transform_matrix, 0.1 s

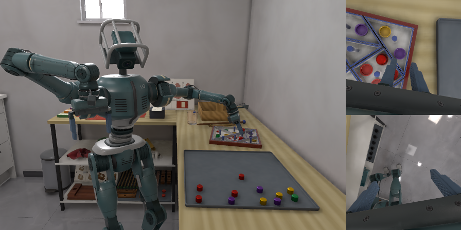R 382 -291 291, 0 0 -100, 0 -100 0, 110. L 302 641 90, 33 27 -90, 64 -76 1, 29. Base. Camera 1216 -552 583, -78 57 -26, 59 81 1
right matrix: 1.000 0.000 0.000 0.382 0.000 -1.000 0.001 -0.291 0.000 -0.001 -1.000 0.291; gripper: 0.110
left matrix: 0.688 0.645 0.333 0.302 0.584 -0.764 0.274 0.641 0.431 0.006 -0.902 0.090; gripper: 0.029
base: 0.000 0.000 0.000

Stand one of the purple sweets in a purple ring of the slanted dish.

right matrix: 1.000 0.000 0.000 0.382 0.000 -1.000 0.000 -0.291 0.000 0.000 -1.000 0.291
left matrix: 0.708 0.618 0.343 0.335 0.556 -0.786 0.270 0.597 0.437 -0.001 -0.900 0.093; gripper: 0.036
